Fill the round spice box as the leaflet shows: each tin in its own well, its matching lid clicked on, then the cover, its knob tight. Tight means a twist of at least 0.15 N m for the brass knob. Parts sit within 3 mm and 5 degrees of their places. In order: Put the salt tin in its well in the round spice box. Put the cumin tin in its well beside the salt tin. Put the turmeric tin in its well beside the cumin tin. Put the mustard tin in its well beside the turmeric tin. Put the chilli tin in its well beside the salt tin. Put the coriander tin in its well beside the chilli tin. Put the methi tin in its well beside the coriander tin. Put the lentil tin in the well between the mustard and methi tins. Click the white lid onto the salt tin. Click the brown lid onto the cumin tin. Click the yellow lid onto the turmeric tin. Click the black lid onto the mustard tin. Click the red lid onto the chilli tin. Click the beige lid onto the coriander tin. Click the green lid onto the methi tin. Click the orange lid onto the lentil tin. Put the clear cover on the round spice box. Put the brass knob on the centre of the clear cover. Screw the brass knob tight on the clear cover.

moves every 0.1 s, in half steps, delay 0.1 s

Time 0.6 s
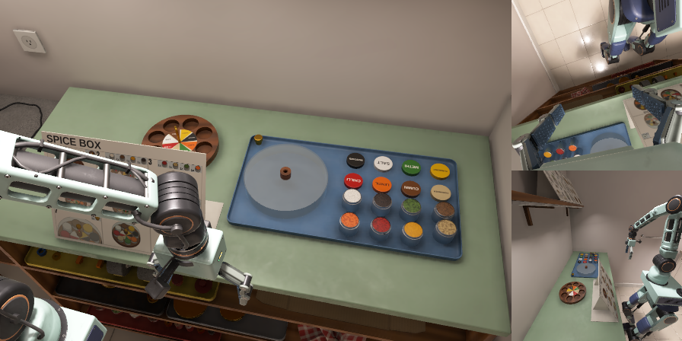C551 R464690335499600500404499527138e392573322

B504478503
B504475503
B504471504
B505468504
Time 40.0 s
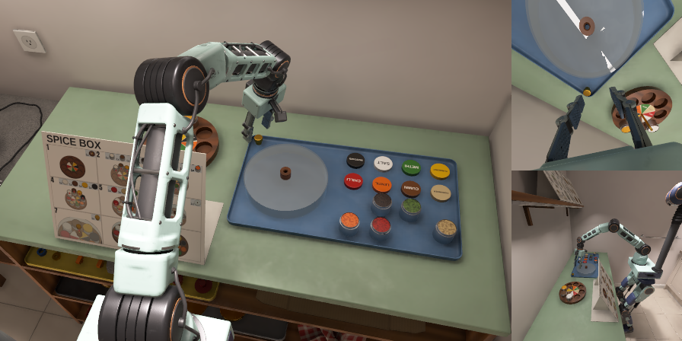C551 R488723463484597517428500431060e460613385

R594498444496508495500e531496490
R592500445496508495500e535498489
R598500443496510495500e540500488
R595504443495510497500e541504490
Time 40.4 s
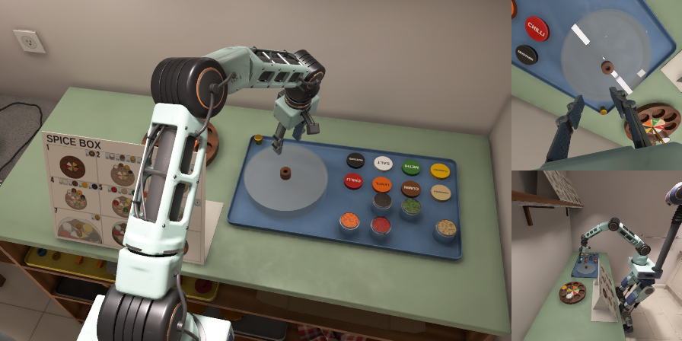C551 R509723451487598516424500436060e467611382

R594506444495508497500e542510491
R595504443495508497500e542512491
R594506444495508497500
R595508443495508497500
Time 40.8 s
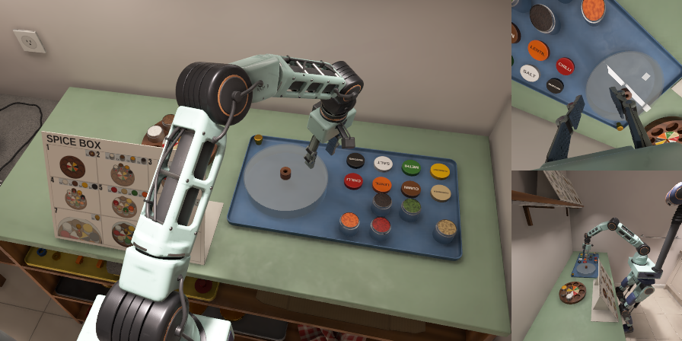C551 R527723440490599514420500440060e477613380

R594512444496510495500
R592514445496510495500
R592518445495508497500
R591526447495508497500e551542492
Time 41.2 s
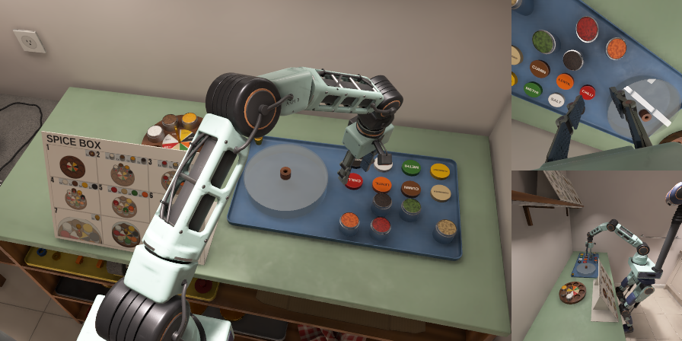C551 R551726426494599510416500446060e488617377

R573532456497508497500e540540496
R544536472
R521528488499502498500
R507514496
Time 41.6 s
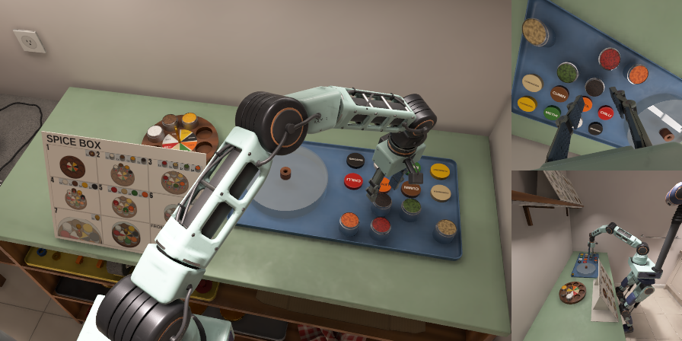C551 R566732417495600508413500451060e498626376

hold
hold
hold
R498518501
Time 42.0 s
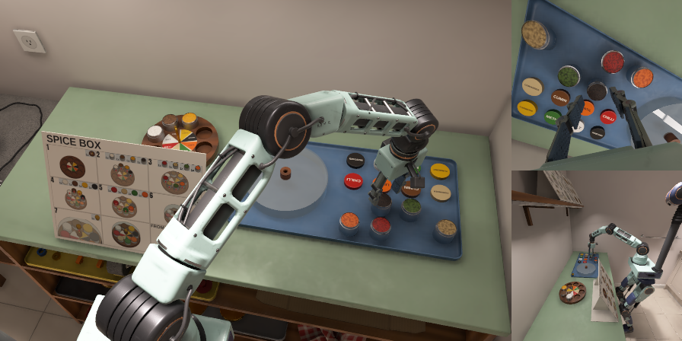C551 R567734416495600508413500451060e499627376

R497536500
R497542500
R500534500
R500520500
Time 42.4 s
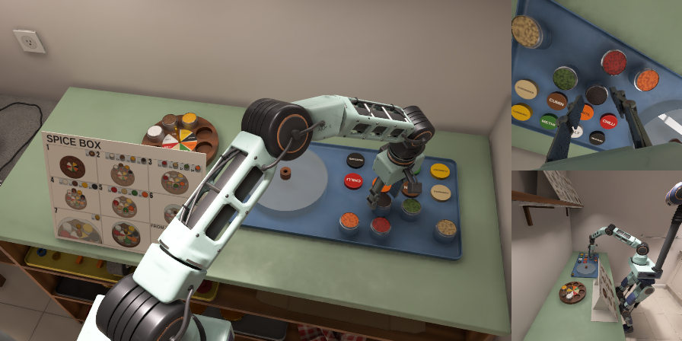C551 R567740416495600507413500451060e499630377

hold
hold
R500500500500500500460
R500500500500500500460
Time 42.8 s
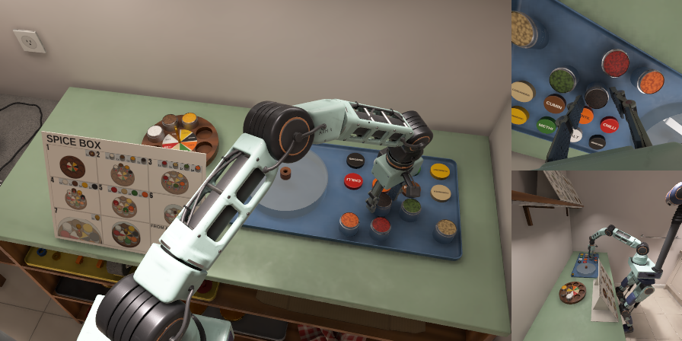C551 R567743416496600508413500451060e500632377

R500500500500500500460
R500500500500500500460
R500500500500500500490
R500500500500500500490
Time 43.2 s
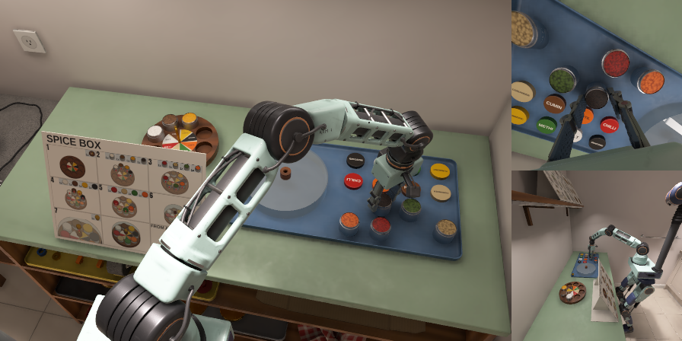C551 R567743416496600508413500451049e500632377

R500500500500500500490
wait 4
R498480501
R493460504
R468444518
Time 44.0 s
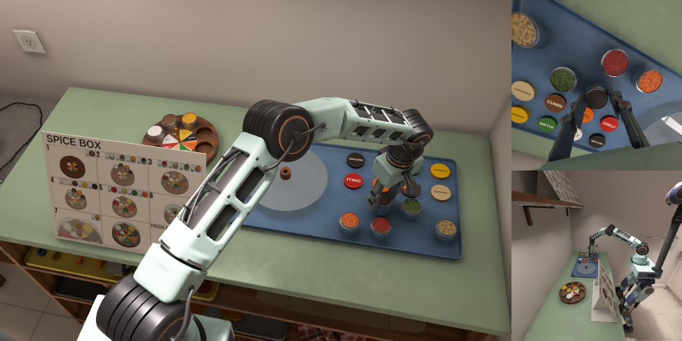C551 R566742416495600508413500451048e500631377

R440446534
R420454547499500498500
R411468549e431462520
R408476552e434472520
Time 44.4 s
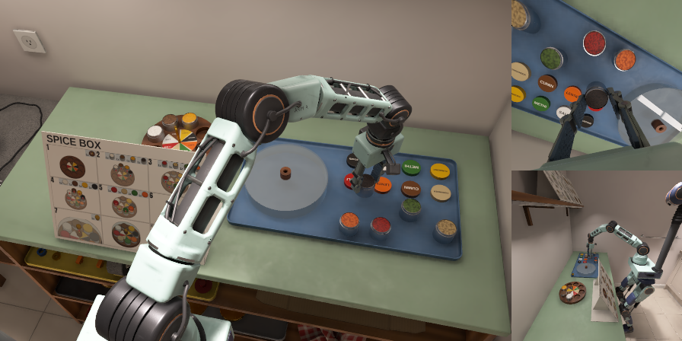C551 R552730424497600508413501451048e490621378

R408480552e439476517
R408484555e439480514
R408486555e443484513
R406488553e445488511
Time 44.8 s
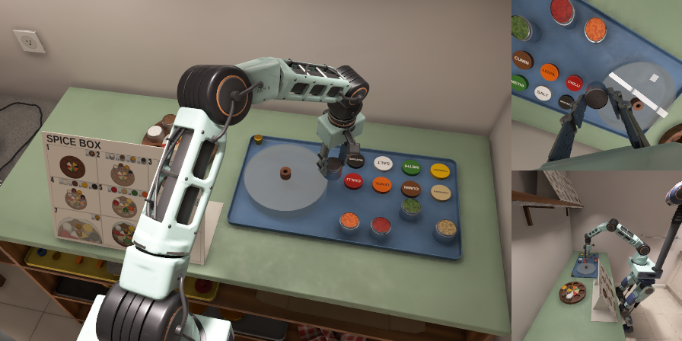C551 R532726436497600507413501451048e476615382

R406490553501500502500e445492511
R406492553
R408494552
R405496554
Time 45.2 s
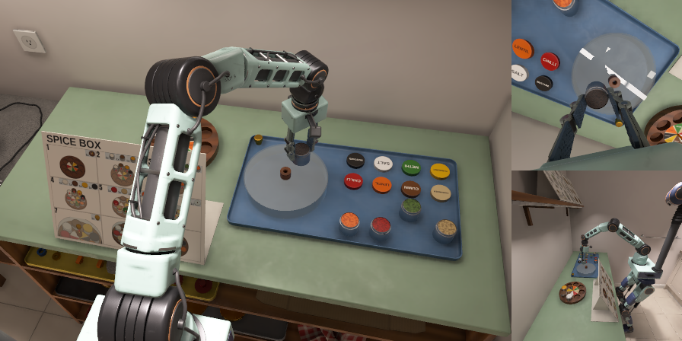C551 R512724447496600508413500451048e463613385

R406496556
R405496554
R408498552e449514513
R405500554e450520515
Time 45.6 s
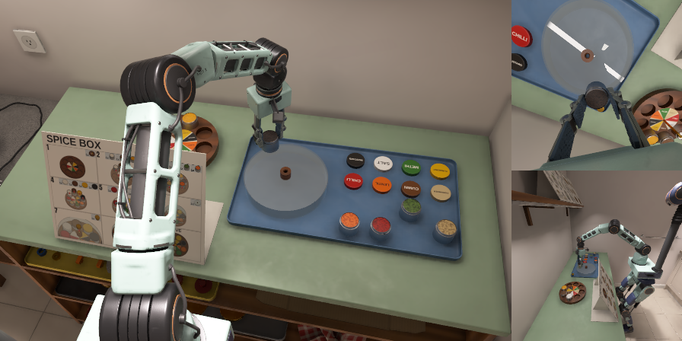C551 R491723459496600507413500451048e453614387

R406502553e455524514
R409502553
R406502553
R405504554
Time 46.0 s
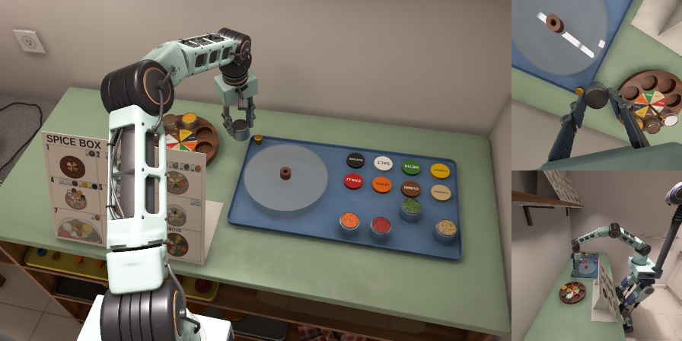C551 R471723471496600507413500451048e442619390

R405504554
R408508552
R413512548
R435518537
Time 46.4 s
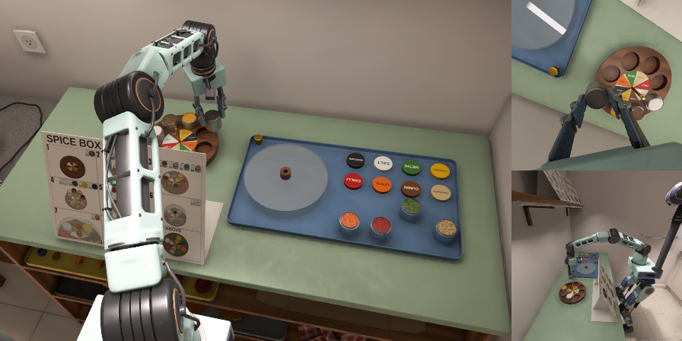C551 R451724482497600507413500451048e436629394

R461520524
R483514511
hold
R500498500501500502500
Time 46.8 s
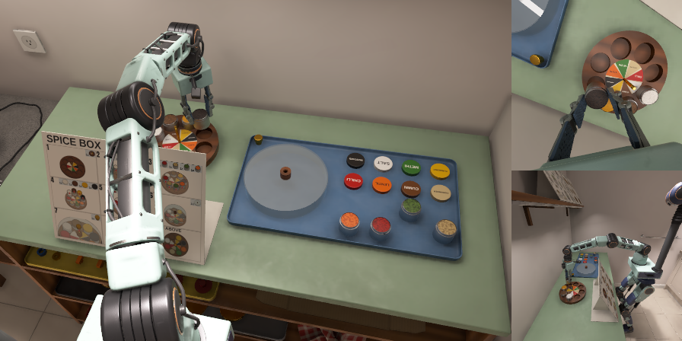C551 R443728486497600507413500451048e434637397

hold
hold
hold
R503520497
R505540496
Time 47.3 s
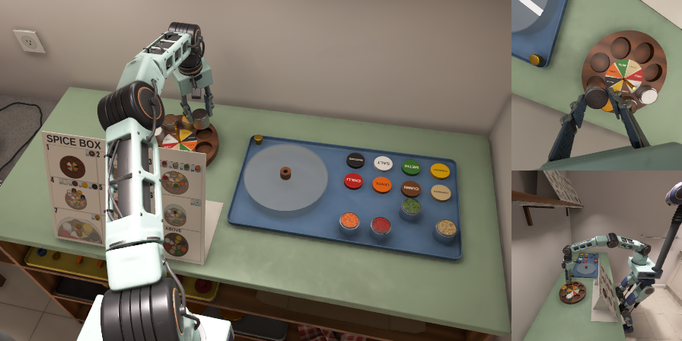C551 R443728486496600507413500451048e434637397

R503548497
R502542499e492524506
R500536500
R500530500
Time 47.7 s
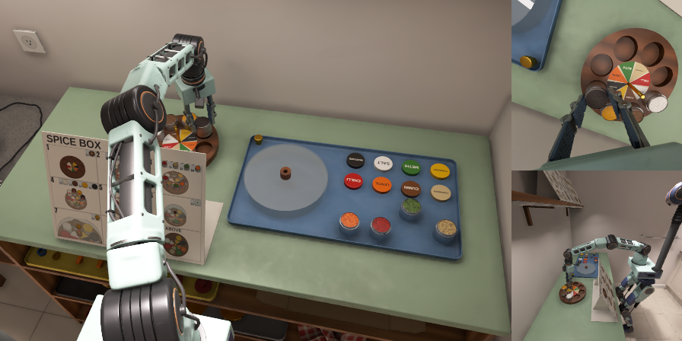C551 R444737486496600507413500451048e433641398

R502518499
hold
hold
hold
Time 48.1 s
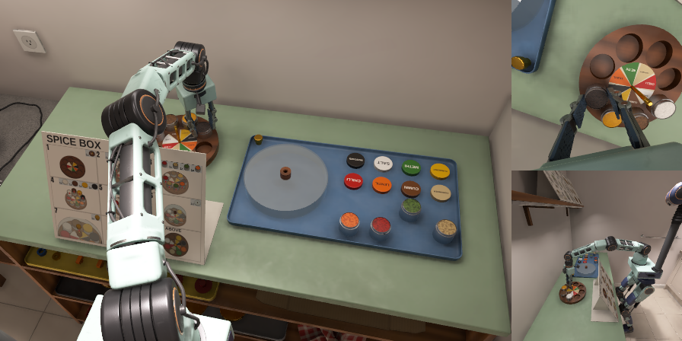C551 R444741486496600507413500451048e433643399

R500500500500500500512
hold
hold
hold
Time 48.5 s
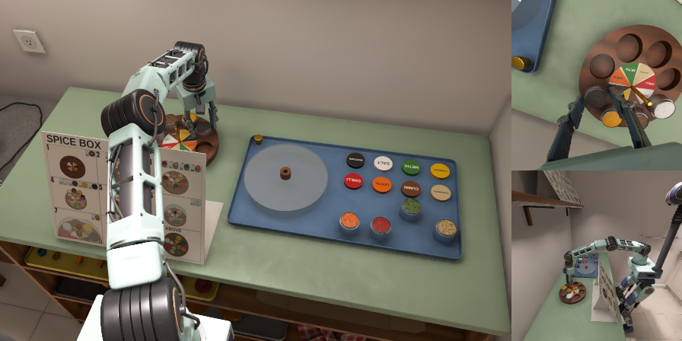C551 R444741486496600508413500451060e433643398

R500496500
R500480500
R505462496
R526450481
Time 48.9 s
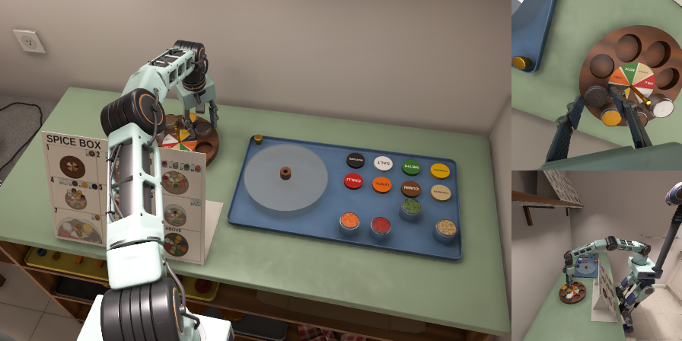C551 R444740486496600507413500451061e433642398

R551448464499500498500
R570456450
R578470441
R585480436496500498500
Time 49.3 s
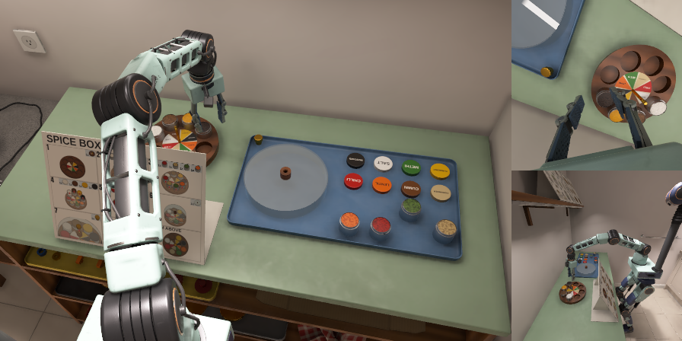C551 R451730480496600508413501451060e435629394

R585484436
R584488439e526462481
R584490439497500500500e527468483
R586492438496500498500e531472485
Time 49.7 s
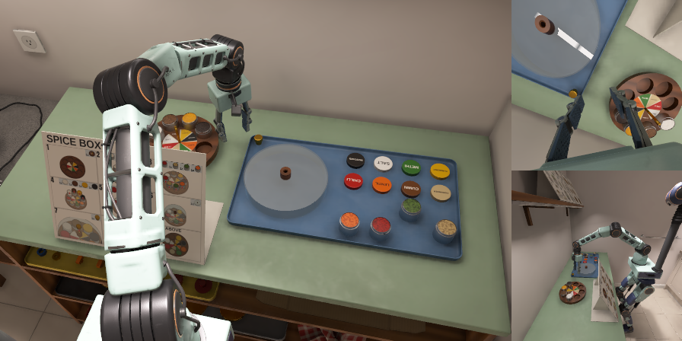C551 R472725465497600507413500451060e441617389

R583494437
R583496437
R586496438497500497500
R586496438496500498500
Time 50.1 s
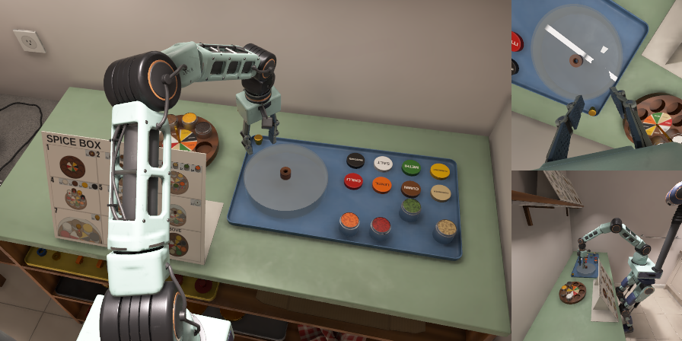C551 R490724451497600505413500451060e449610385

R583498437e537490488
R586498435
R583500437499500498500
R586502438497500497500
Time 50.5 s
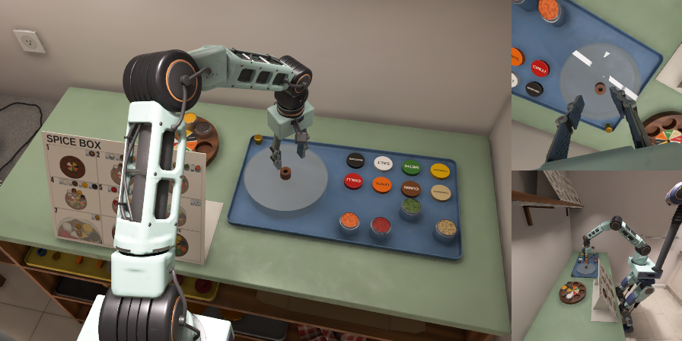C551 R509723438498600504413500451061e458607382

R583504437496500498500
R585504436
R586504438e546506490
R586506438499502498500
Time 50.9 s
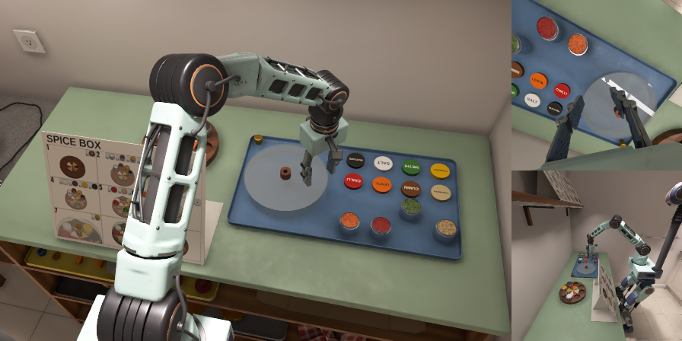C551 R527724424499600503413500451060e469606378

R583510437496500498500
R583514437
R583516437499500498500
R582522439
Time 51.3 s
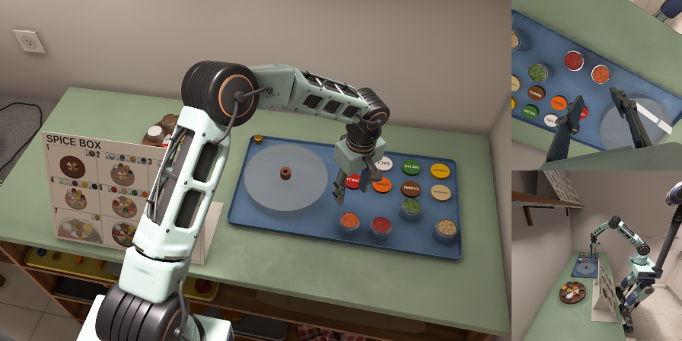C551 R544726412499600501413500451061e480609376

R574528445497500497500
R552534463e534530501
R528534480
R509520492
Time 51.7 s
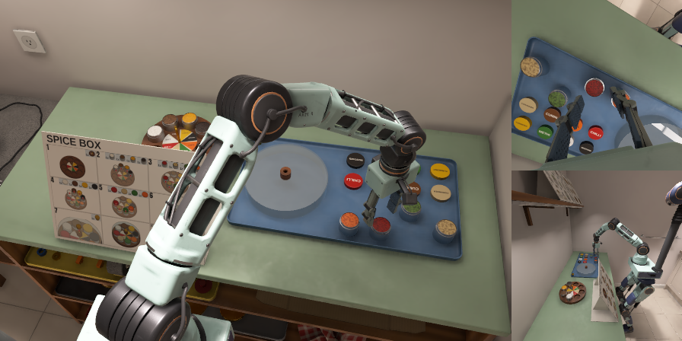C551 R561732399500600500413500451061e492615374

hold
R500500500
hold
R500504500
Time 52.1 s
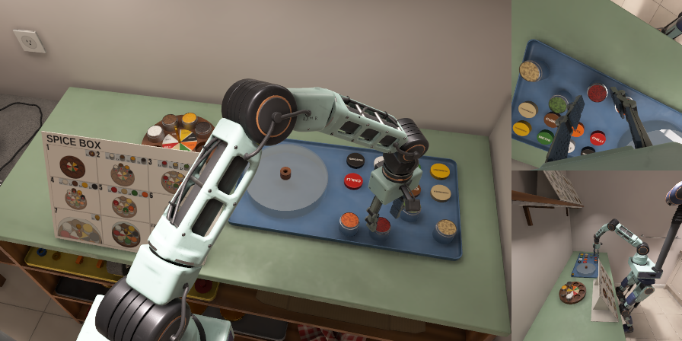C551 R563735398500600500413500451061e493617374

R498518501
R497534503
R498540501
R500534500
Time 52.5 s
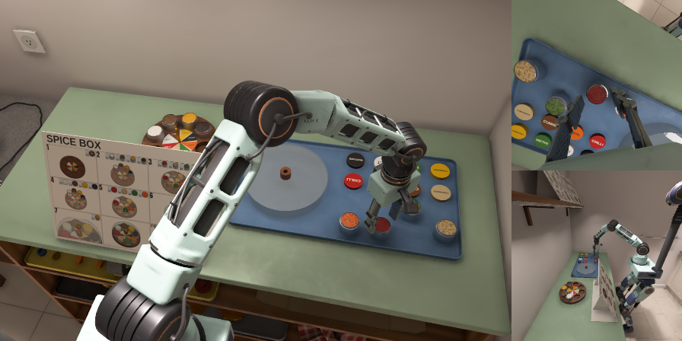C551 R562739398500600500413500451061e494619375

R502520499
R500506500
hold
R498500501500500500460
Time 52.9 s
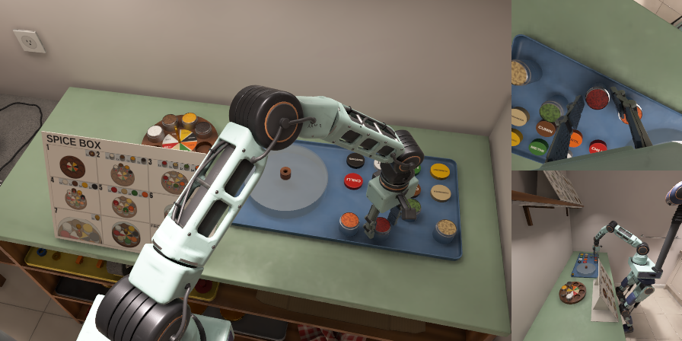C551 R563743398500600500413500451061e495621375

R500500500500500500460
R500500500500500500460
R500500500500500500460
R500500500500500500490
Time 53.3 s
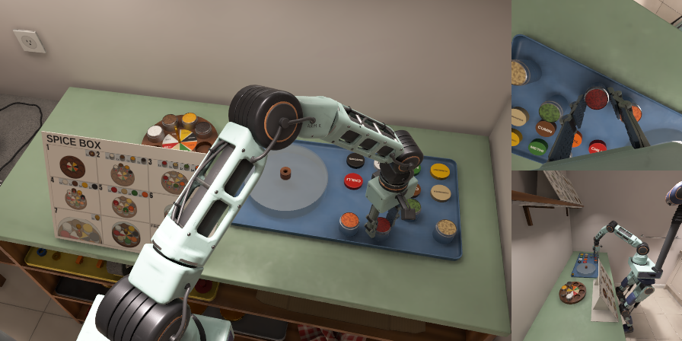C551 R562743398501600500413500451049e495621375

R500500500500500500490
R500500500500500500490
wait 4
R500480500
R498456501
